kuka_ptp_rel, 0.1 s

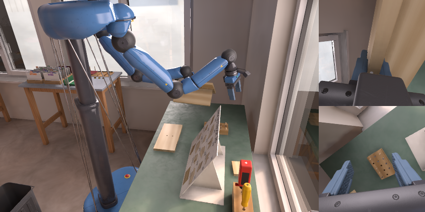R joints 22 35 91 2 -112 -137, 615 -425 1095, 24 -7 -97, -88 -44 -19, 76. L joints -33 28 72 -43 -84 -19, 644 31 989, 56 44 -70, -53 -46 -71, 19. Torso joints 765. Base. Camera -265 -1304 1648, 38 81 -46, 89 -45 -6

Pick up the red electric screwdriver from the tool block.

R: PTP_REL {A1 2.18, A2 0.24, A3 -0.32, A4 -1.32, A5 -0.15, A6 0.66}
L: PTP_REL {A1 -1.43, A2 -1.43, A3 -1.82, A4 -6.31, A5 5.65, A6 3.11}
L: GRIP(0.0)
